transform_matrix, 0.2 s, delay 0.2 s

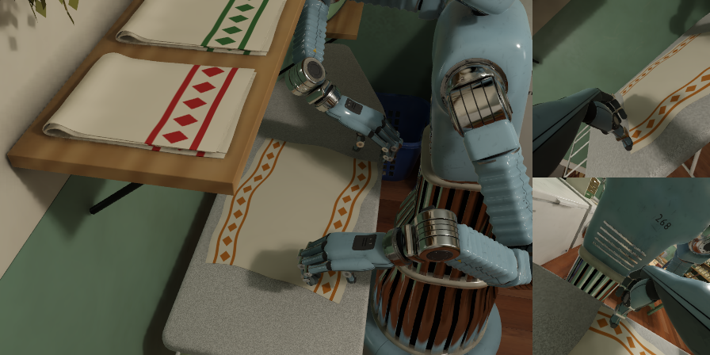R 235 64 940, 2 -1 -100, -99 11 -2, 48, tips 16 57 128, 25 121 127, 6 121 127, -11 122 122, -27 125 106. L 270 438 941, 2 0 -100, -100 8 -2, 48, tips 16 -57 128, 25 -121 127, 7 -121 127, -11 -122 122, -28 -125 106. Camera 216 1100 1832, 19 -70 -69, -97 -22 -4
right matrix: -0.107 -0.994 0.022 0.235 -0.994 0.106 -0.008 0.064 0.005 -0.022 -1.000 0.940; gripper: 0.048; thumb: 0.016 0.057 0.128; index: 0.025 0.121 0.127; middle: 0.006 0.121 0.127; ring: -0.011 0.122 0.122; little: -0.027 0.125 0.106
left matrix: -0.083 -0.996 0.023 0.270 -0.997 0.083 -0.004 0.438 0.002 -0.023 -1.000 0.941; gripper: 0.048; thumb: 0.016 -0.057 0.128; index: 0.025 -0.121 0.127; middle: 0.007 -0.121 0.127; ring: -0.011 -0.122 0.122; little: -0.028 -0.125 0.106

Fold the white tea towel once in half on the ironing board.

right matrix: -0.105 -0.994 0.022 0.236 -0.994 0.105 -0.007 0.064 0.005 -0.023 -1.000 0.915; ring: -0.011 0.123 0.122
left matrix: -0.083 -0.996 0.023 0.270 -0.997 0.083 -0.004 0.439 0.002 -0.024 -1.000 0.916; middle: 0.006 -0.122 0.127; ring: -0.011 -0.123 0.122
